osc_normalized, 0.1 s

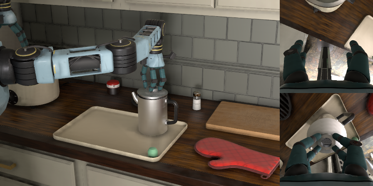R 417 -593 187, -3 6 -100, -88 -47 0, 27, tips 19 -20 131, 19 23 131, -19 23 131, -19 -22 131. L 514 -23 335, 0 0 -100, 0 -100 0, 112, tips 19 66 131, 19 -66 131, -19 -66 131, -19 66 131. Camera -1110 -629 773, 93 5 -37, 4 -100 -3

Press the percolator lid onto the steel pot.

[0.004, 0.004, -0.011, -0.028, -0.019, 0.000, 0.79, 0.000, 0.000, 0.000, 0.000, 0.000, 0.000, 0.000, 0.000, 0.000, 0.000, 0.000, 0.000, 0.000, 0.000, 0.000, 0.000, 0.000, 0.000, -1.00, 0.000, 0.000, 0.000, 0.000, 0.000, 0.000, 0.000, 0.000, 0.000, 0.000, 0.000, 0.000]
